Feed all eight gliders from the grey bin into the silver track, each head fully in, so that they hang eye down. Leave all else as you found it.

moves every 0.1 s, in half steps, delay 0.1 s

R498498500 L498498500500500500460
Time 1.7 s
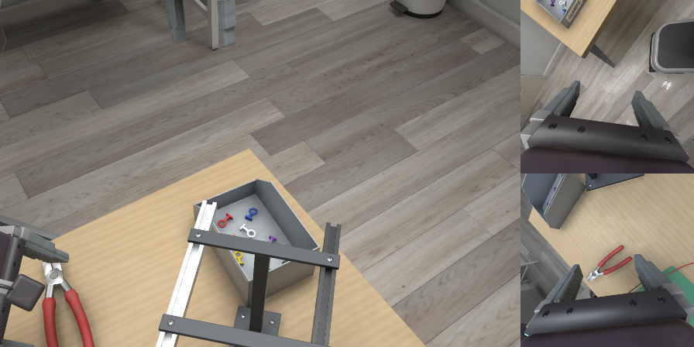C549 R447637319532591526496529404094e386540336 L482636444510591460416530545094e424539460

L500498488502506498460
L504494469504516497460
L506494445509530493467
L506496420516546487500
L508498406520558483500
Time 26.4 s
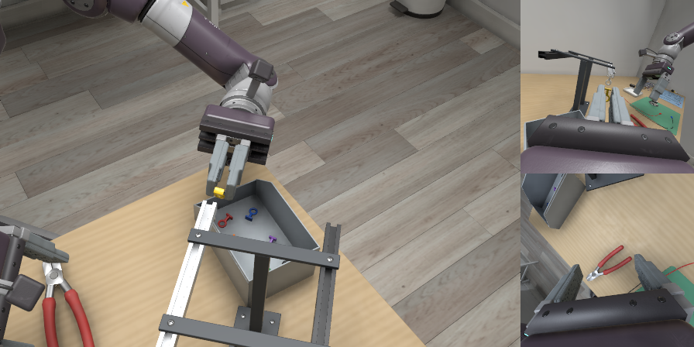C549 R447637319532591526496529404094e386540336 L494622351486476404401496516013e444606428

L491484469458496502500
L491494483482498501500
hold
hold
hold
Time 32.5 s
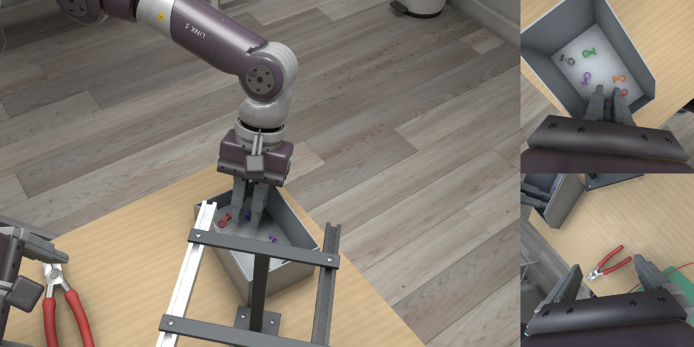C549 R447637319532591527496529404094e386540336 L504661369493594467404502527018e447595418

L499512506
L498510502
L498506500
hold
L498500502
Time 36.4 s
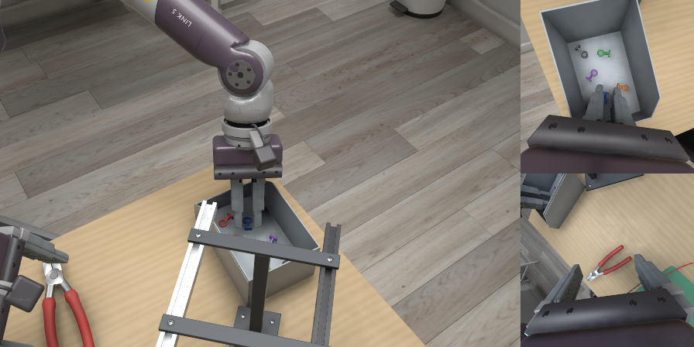C549 R447637319532591527496529404094e386540336 L505662369506590458400502491018e442586421

L501512506
L498510502
L498508500
hold
hold
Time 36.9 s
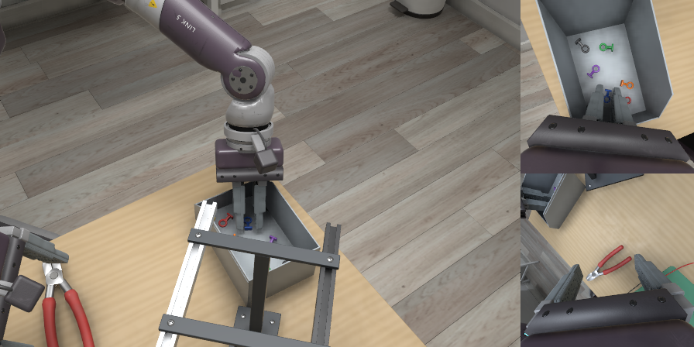C549 R447637319532591527496529404094e386540336 L505664369506590458400502491018e443588421

L496498503500500500492
hold
hold
hold
hold
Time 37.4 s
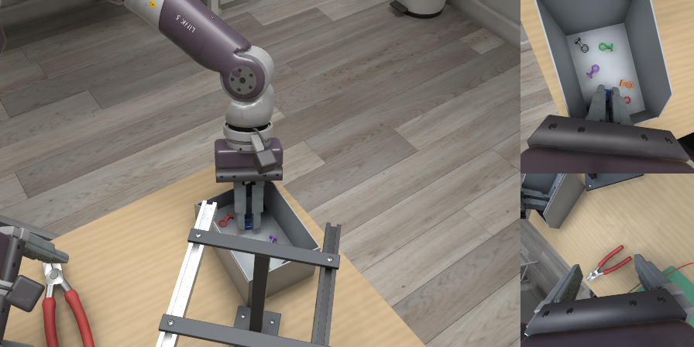C549 R447637319532591527496529404094e386540336 L505664370506591458400502491013e443587421

hold
Re504502499 L495478495492500503490e499502506
L490456487482502505500
L485434480461506510500
L480420475441510513500
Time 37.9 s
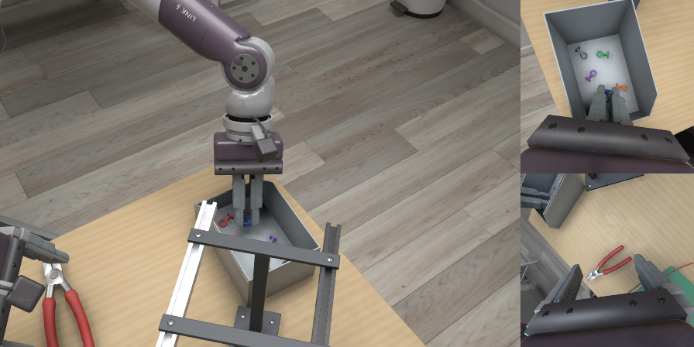C549 R447637319532591527496529404094e386540336 L503658367503586450400499492012e442586423

L482412470427514511500
L481412468418518508500
L481416466414518505500
L481418466411514503500
L480420462410512505500
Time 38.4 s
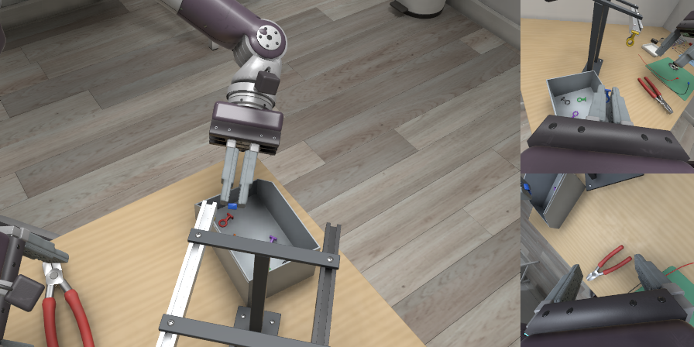C549 R447637319532591527496529404094e386540336 L498634358486528405401493513012e445593432

L480424460412508505500
L479434457424504505500
L480448459440500505500e499560464
Re500504500 L485470470464500503500e500536472
L491488483
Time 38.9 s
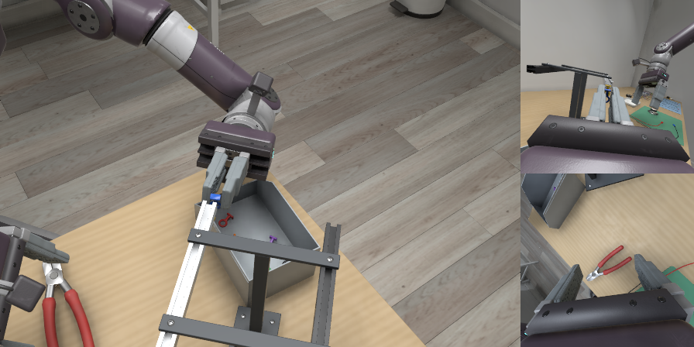C549 R447637319532591527496529404094e385540336 L493620347481471406402499520012e446609425

L495496495496500501500
hold
L498498502
hold
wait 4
L498496498502506498500
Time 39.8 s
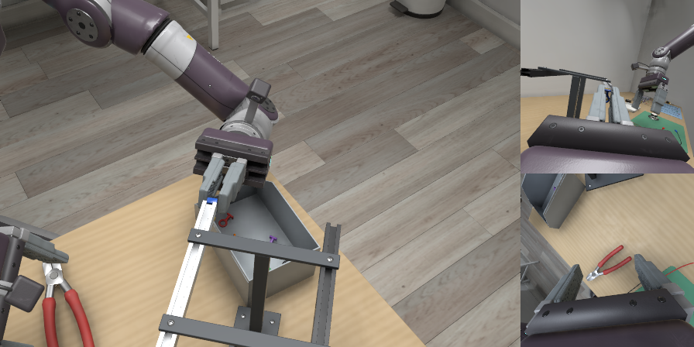C549 R447637319532591527496529404094e385540336 L493619346482469407402499520012e446610424

L498496498503510493500
L498500498e508506497
Le506492497
hold
hold
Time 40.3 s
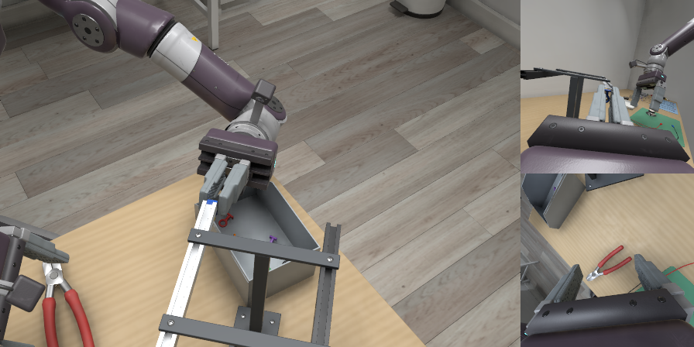C549 R447637319532591527496529404094e386540336 L493619345477471407403501524012e447611423

hold
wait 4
L496496501
hold
L496498499
L495498497
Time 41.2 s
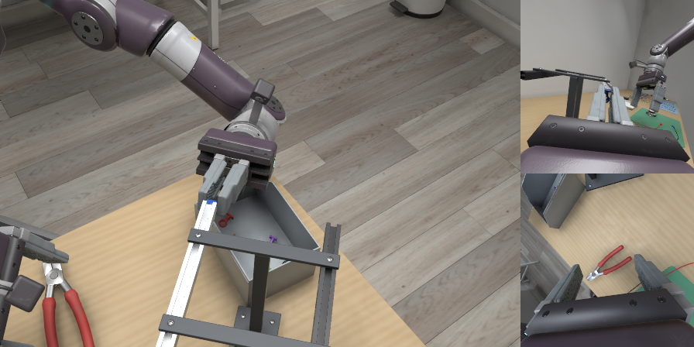C549 R447637319532591527496529404094e386540336 L493619345477471407403501524012e447611423

L497498494
L497498494
L495498497
hold
hold
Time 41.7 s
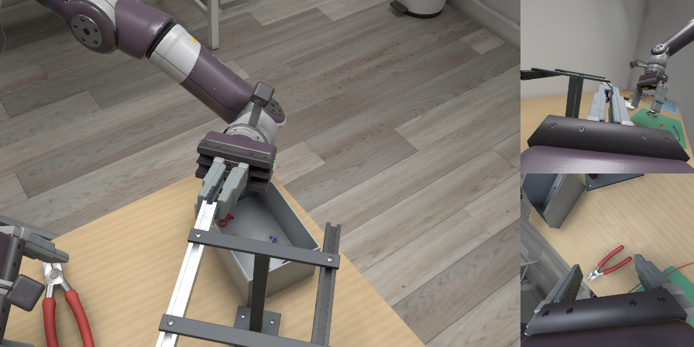C549 R447637319532591527496529404094e386540336 L493619344477471407403501524012e447611423

hold
hold
L496496499500500500510
hold
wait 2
L501500510500494502500
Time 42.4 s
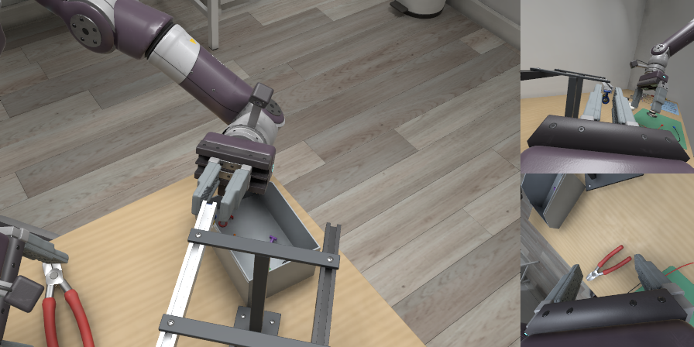C549 R447637319532591527496529404094e386540336 L492619343477471407403501524022e447611422

L505504523505480505500
L511510531512462512500
Re504502499 L511516535519444521500e456386519
Re502502498 L513524534528434528496e443378512
L513534532539430535500
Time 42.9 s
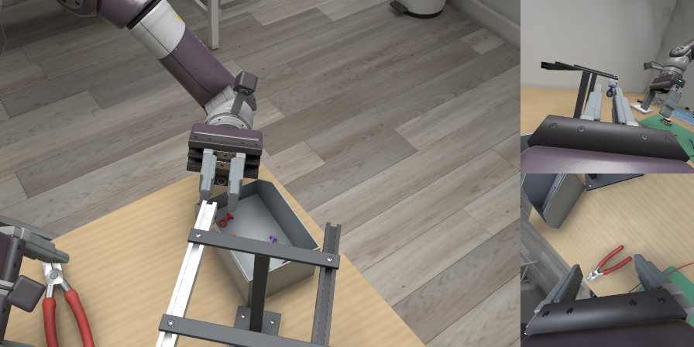C549 R447637319532591527496529404094e386540336 L495622349505477403400491497022e441594426

L515540532546432540500
L515544532553436545500
L515546532558442548500
L515548532560446550500
L513544530556450548500
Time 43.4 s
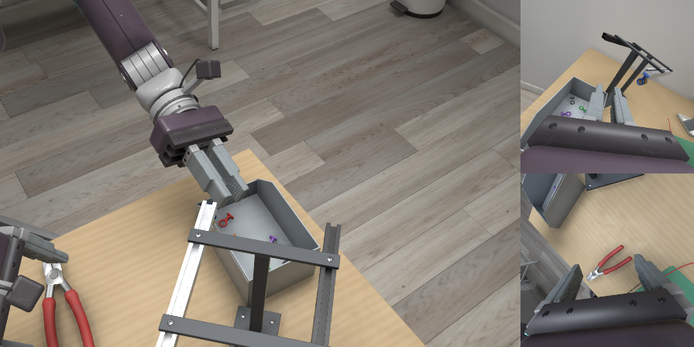C549 R447637319532591527496529404094e386540336 L499632357559528424429474435018e423567425

Re502500500 L503536518545464544500e477508479
Re502500498 L499530510534474537500e491528481
L504524514529476532500e510526474
L511532519532470538500e533528461
L511550517538466551500
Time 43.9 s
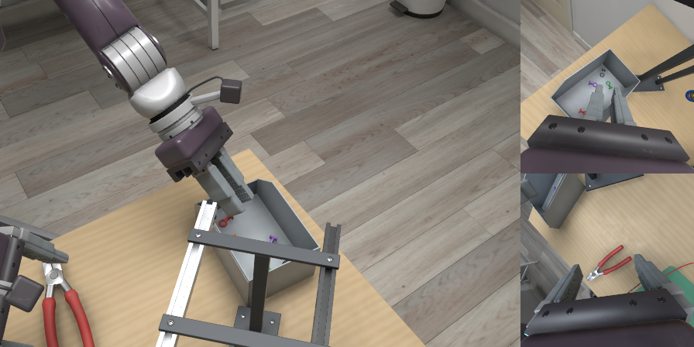C549 R447637319532591526496529404094e386540336 L502643362556576468466486407018e422569417

L506558513534470554500
Re502504500 L499558506524478543500e560572453
Re500504500 L497552505515486530500e549552464
Re498504500 L495536505509492517500e529530480
L494516503e511512492
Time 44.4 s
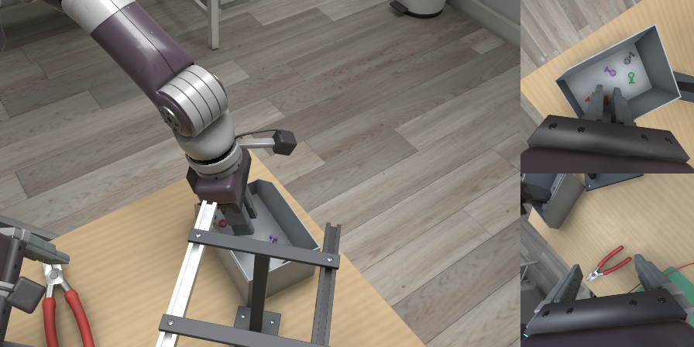C549 R447637319532591527496529404094e386540336 L503657364527596497488500401018e435582407

L496504501
hold
hold
hold
hold
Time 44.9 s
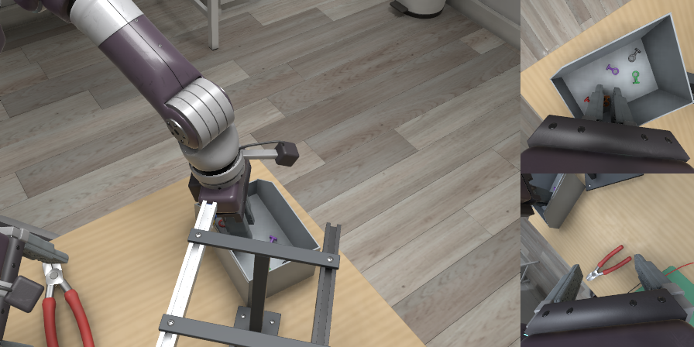C549 R447637319532591527496529404094e386540336 L503660364525597498490501401018e436583406

hold
L499496504
hold
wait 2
L496506499
L492512497
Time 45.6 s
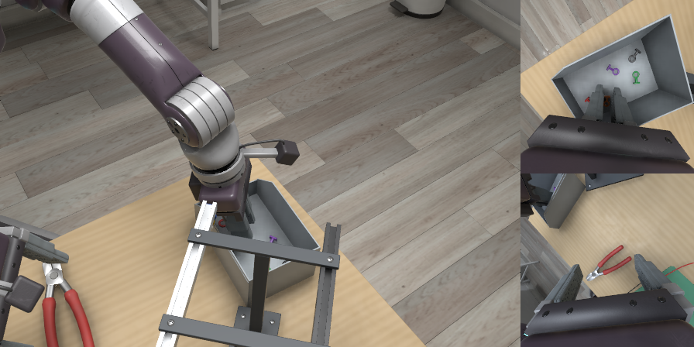C549 R447637319532591527496529404094e386540336 L503659364525597498490501401018e436583406

L492514499
Re502504500 L496514501e503502495
L498510500
L498508502
L498502502
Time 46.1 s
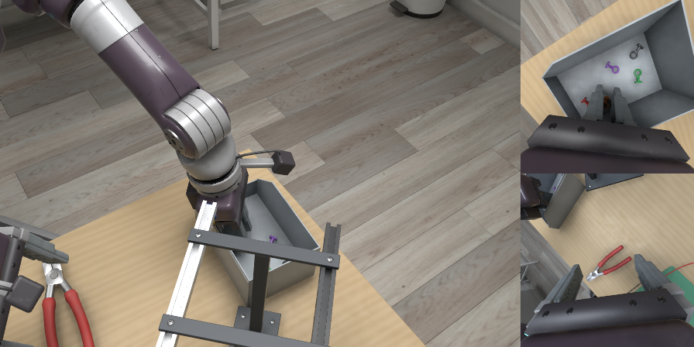C549 R447637319532591527496529404094e385540336 L502664363525597498490501401018e436584405

hold
hold
L498498502498500500491
hold
L498498502500500500500
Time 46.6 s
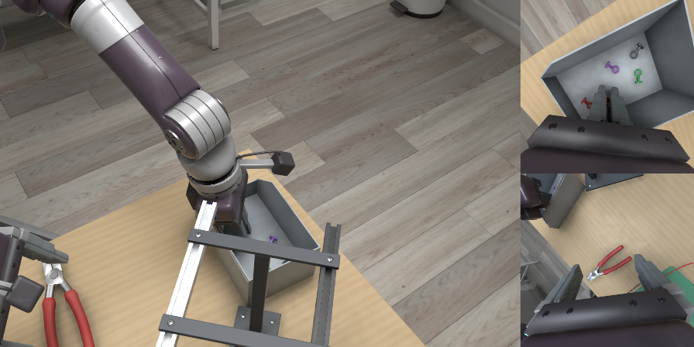C549 R447637319532591527496529404094e385540336 L502664363525597498490500401011e436584405

hold
L498498502500500500497
L498498502500500500506
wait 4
L506486511500510500500
L515476520500520500500
L522484525500532500500
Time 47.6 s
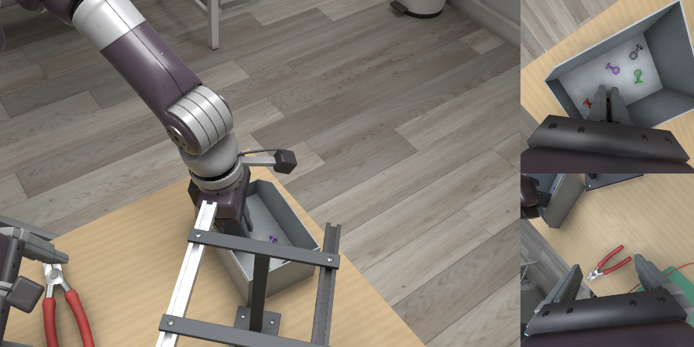C549 R447637319532591527496529404094e386540336 L503662365525597497485501401011e436583405

L526500523500538500500
L519508517498526500500
L509508509498510500500
L501506504
L498504502500500500510
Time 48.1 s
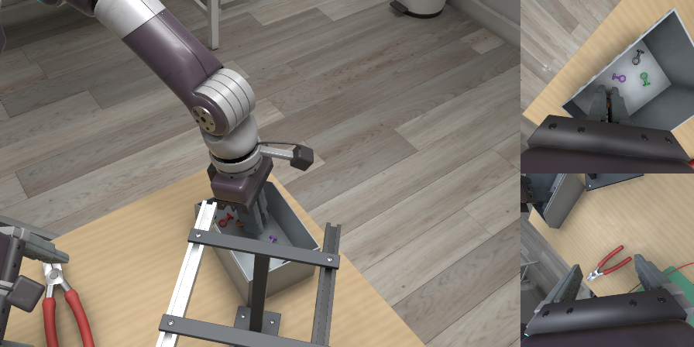C549 R447637319532591527496529404094e385540336 L507663369523597491464500407011e440584410

L498502502500500500507
hold
hold
hold
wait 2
L494490503503498492500
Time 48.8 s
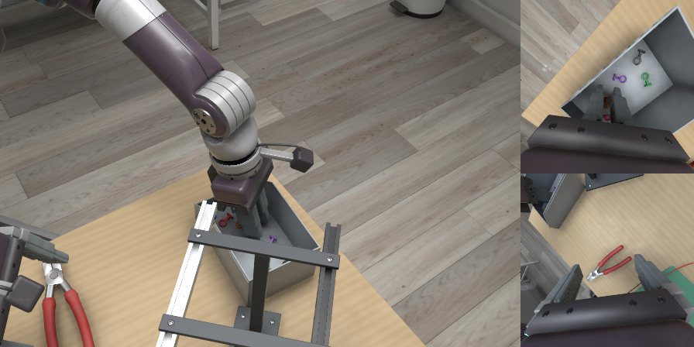C549 R447637319532591527496529404094e385540336 L507664369523597492464500407018e440584410

L490482503503496481500
L489476506500494470500
L485478508493496465503
L485484506488500471500
L487492506483504482500
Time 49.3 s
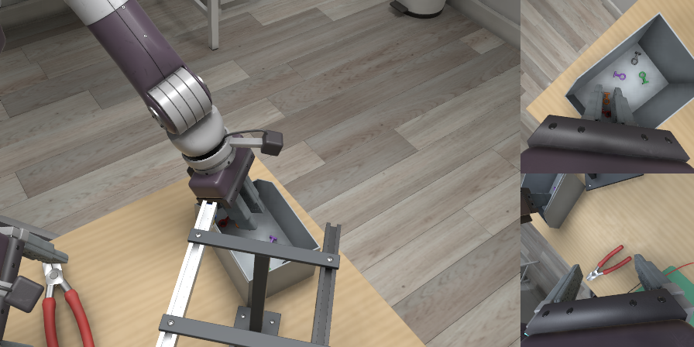C549 R447637319532591527496529404094e385540336 L505659370544589490468506405021e433573410

L490498503489504492500
L494500503493502497500
L498502502498500500500
hold
hold
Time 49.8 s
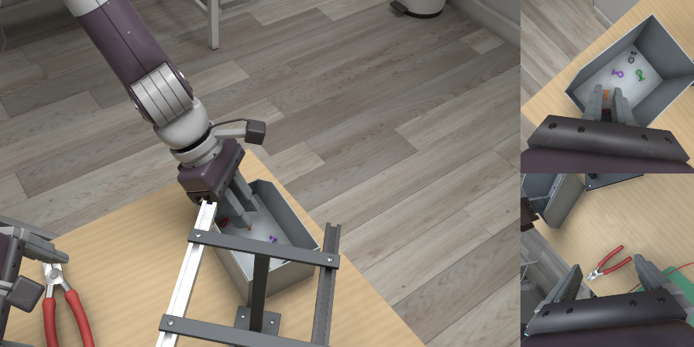C549 R447637319532591527496529404094e386540336 L504660370549585483467501406021e430569413

L498496502
L498498502
L496506503
L496512501
L498514500
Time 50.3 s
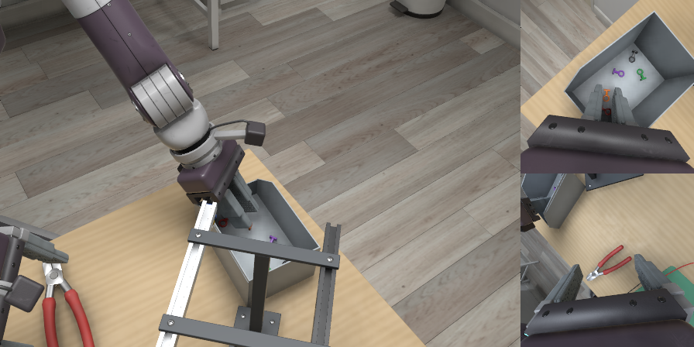C549 R447637319532591527496529404094e386540336 L504661370549585483466501406021e430570413

L498514502
L498512502
L498508502
hold
hold
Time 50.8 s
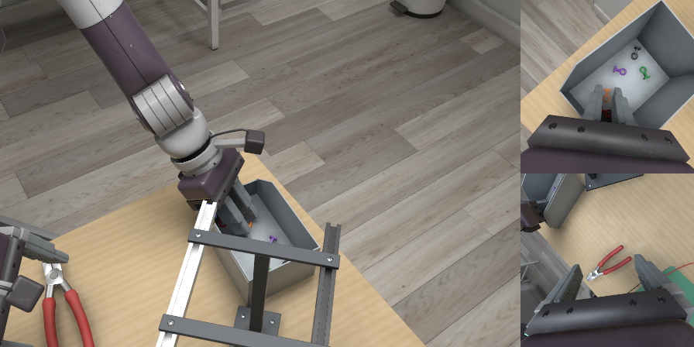C549 R447637319532591527496529404094e386540336 L504664370549585483467501406021e431572412

hold
L498498502500500500489
hold
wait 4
L497476496495502497490
L497452490489508494500
